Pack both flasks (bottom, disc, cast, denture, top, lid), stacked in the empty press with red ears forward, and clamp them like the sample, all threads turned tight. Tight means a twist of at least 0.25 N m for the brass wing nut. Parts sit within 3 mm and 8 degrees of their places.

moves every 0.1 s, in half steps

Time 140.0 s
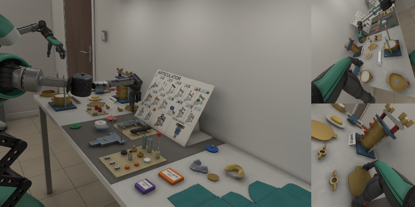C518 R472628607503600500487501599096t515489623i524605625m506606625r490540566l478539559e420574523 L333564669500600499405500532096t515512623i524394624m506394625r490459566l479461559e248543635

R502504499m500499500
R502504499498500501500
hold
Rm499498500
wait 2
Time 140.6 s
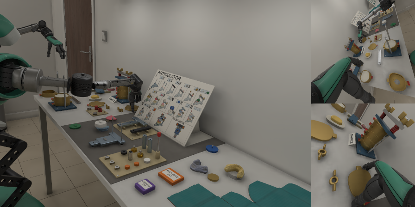C518 R472628607502600500486501599096t515489623i524605625m506606625r490540566l478539559e420574524 L333564670500600499405500532096t515512623i524394624m506394625r490459566l479461559e248543635

Rm499498501
hold
Rt500506501i500498501m500495501
Rt500509501i500496501m500494500
Ri500495501
Rt500501500i500497500m500494500
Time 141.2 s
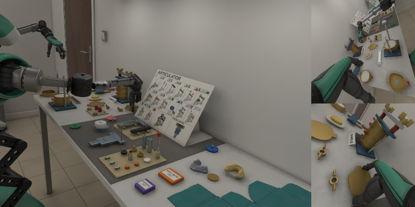C518 R472628607502600500487501599092t515494624i524600626m506604625r490540566l478539559e420574524 L333564670500600499405500532096t515512623i524394624m506394625r490459566l479461559e248543635

Ri500504499m500498501
Rt500512502i499500500m500494501l501500499
Rt501525502i499495501m500490501r500500498l501500497
Rt501533501i499487503m500484501r500500497
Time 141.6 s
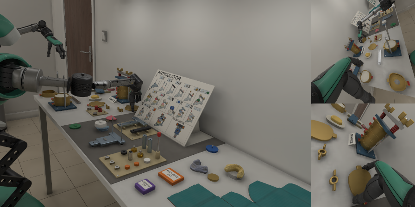C518 R472628607502600500487501599089t515497625i523600626m506603625r490540564l479539558e420574524 L333564669500600499405500532096t515512623i524394624m506394625r490459566l479461559e248543635

Rt501530500
Rm500482501r500500497l500500498
Rr500500497l500500498
Rl501501498
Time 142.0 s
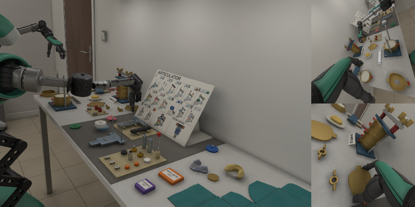C518 R472628607502600500487501599088t515498625i524599626m506603625r491540561l479539555e420574524 L333564669500600499405500532096t515512623i524394624m506394625r490459566l479461559e248543635

Rr500500497l501501498
hold
Rr499501497l500500498
hold
hold
Rt500529500r500501499l500501499
hold
hold
Ri500489502r500502499l500501499
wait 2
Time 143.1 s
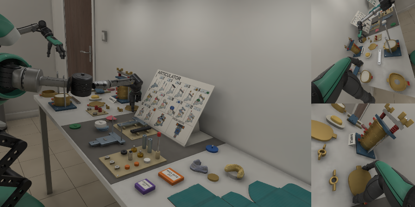C518 R472628607502600500487501599088t515497625i524599626m506603625r490542556l478542551e420574524 L333564669500600499405500532096t515512623i524394624m506394625r490459566l479461559e248543635

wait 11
R500510500
R500514500
R500516500
hold
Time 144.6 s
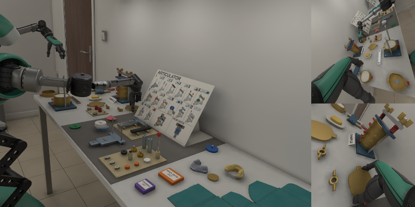C518 R472628607502600500487500599088t514496624i524598627m506602625r490543556l478542551e420574524 L333564669500600499405500532096t515512623i524394624m506394625r490459566l479461559e248543635

R500518500
R499516498
R501512497t502532500m500485500
R501508497
R500504500
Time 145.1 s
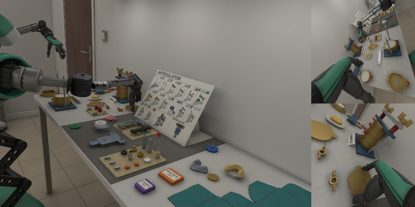C518 R472628607502600500487500599088t514496624i524597627m506601625r490543556l478542551e420574524 L333564669500600499405500532096t515512623i524394624m506394625r490459566l479461559e248544635

R500502500
R499496498
R497490499
R491476500497504499500e505482482
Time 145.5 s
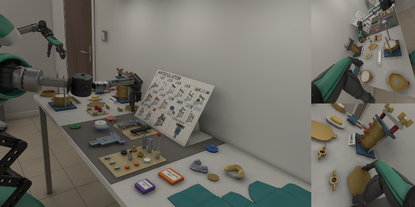C518 R472628607502600499487501599088t515496624i524597627m506601625r490543556l478542551e420574523 L333564670500600499405500532096t515512623i524394624m506394625r490459566l479461559e248544635

R480460501500510500500
R457438499502520499500i498492501
R434424497502530499500
R420424495500534500500
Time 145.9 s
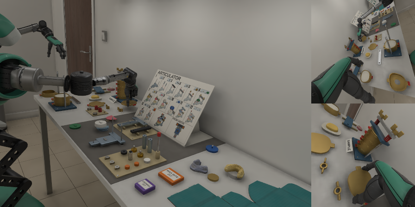C518 R464618606503600499501501600088t515496624i524597627m506601625r490543556l478542551e422569511 L333564670500600499405500532096t515512623i524394624m506394625r490459566l479461559e248543635

R416432497500536500500
R417438498500536500500
R418438500501536502500
R417440498501536502500
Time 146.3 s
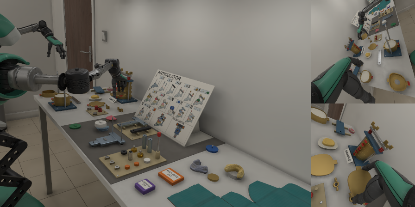C518 R447605606503600499527500596088t515496624i523597627m506601625r490543556l478542551e422564501 L333564670500600499405500532096t515512623i524394624m506394625r490459566l479461559e248543635

R419440498500536500500e498476492
R419440498500538500500e499474507
R419440498499538503500e500476518
R419442498499536503500e500476527
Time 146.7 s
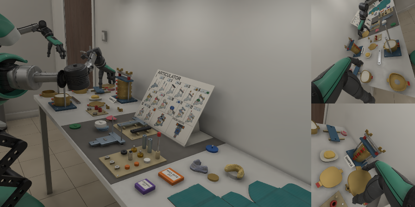C518 R430593605503600498552500585088t515496624i523597627m506601625r490543556l478542551e422559501 L333564670500600499405500532096t515512623i524394624m506394625r490459566l479461559e248543635

R420442499500536500500t500531500m501485500e499474538
R420440499500536500500e496464546
R419440498498536501500
R416440497498536501500
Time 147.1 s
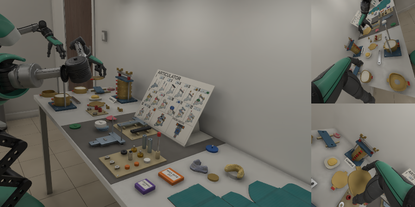C518 R414581605503600498573499569088t515496624i523597627m506601625r490543556l478542551e421552509 L333564670500600499405500532096t515512623i524394624m506394625r490459566l479461559e248544635

R412440498500536500500
R412446498499536503500
R414452497499536503500e465434566
R417460498498536501500e459422553
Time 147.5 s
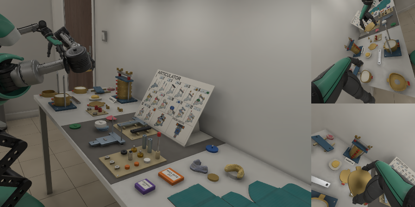C518 R398571604503600499587498550088t515496624i523597627m506601625r490543556l478542551e417542523 L333564670500600499405500532096t515512623i524394624m506394625r490459566l479461559e248544635

R419466498498536501500e451422551
R423478498498538501500e445426547
R426486498500538500500e441430542
R424502499500536500500e439438539
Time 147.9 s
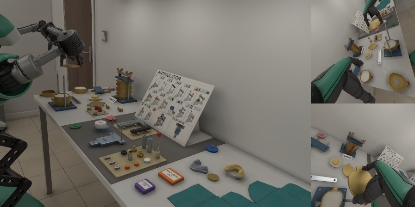C518 R382566604503600498597498524088t515496624i523597627m506601625r490543556l478542551e406527532 L333564670500600499405500532096t515512623i524394624m506394625r490459566l479461559e248543635

R423522498500534500500e436446538
R437554498500530500500e441456533
R454582498501522502500e455476531
R475598499499514503500e480504532
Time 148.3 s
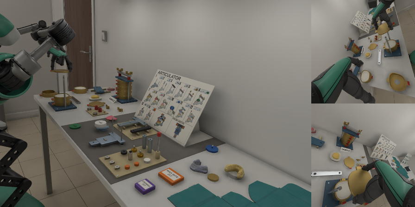C518 R367574604503600498600497501088t515496624i523597627m506601625r490543556l478542551e394518540 L333564670500600499405500532096t515512623i524394624m506394625r490459566l479461559e248543635

R488604499e497526535
R498602501e505534533
R499596498e504534531
R499572498
